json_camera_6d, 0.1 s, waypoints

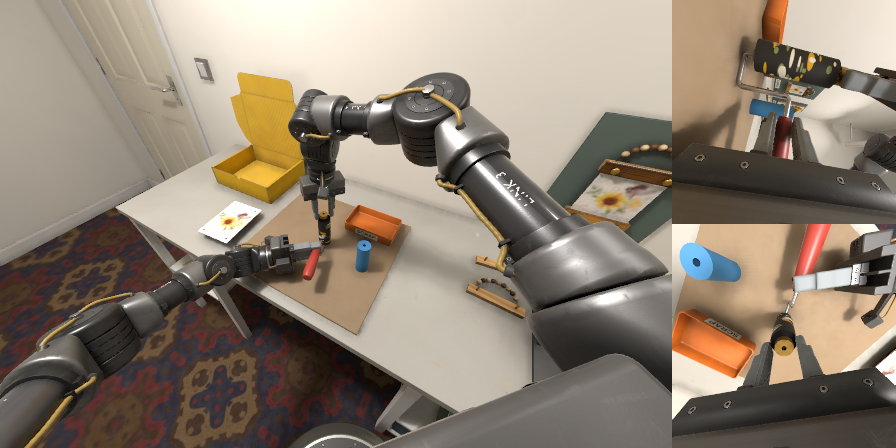R -36 -31 704, 0 72 69, -95 21 -22, 33. L -55 72 695, 98 -15 16, 0 -72 -69, 22. Base. Head -16 44. Camera 1413, 0 -72 -69
{"right": {"position": [-0.036, -0.031, 0.704], "rotation": [0.307, 0.662, -0.684, -0.952, 0.212, -0.221], "gripper": 0.033}, "left": {"position": [-0.055, 0.072, 0.695], "rotation": [-0.219, -0.678, 0.702, 0.003, -0.720, -0.694], "gripper": 0.022}, "base": [0.000, 0.000, 0.000], "head": [-0.277, 0.768]}

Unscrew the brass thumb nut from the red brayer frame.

{"right": {"position": [-0.035, -0.032, 0.704], "rotation": [0.308, 0.661, -0.685, -0.951, 0.213, -0.223], "gripper": 0.009}, "left": {"position": [-0.056, 0.071, 0.694], "rotation": [-0.219, -0.678, 0.701, 0.001, -0.719, -0.695], "gripper": 0.000}, "base": [0.000, 0.000, 0.000], "head": [-0.265, 0.764]}
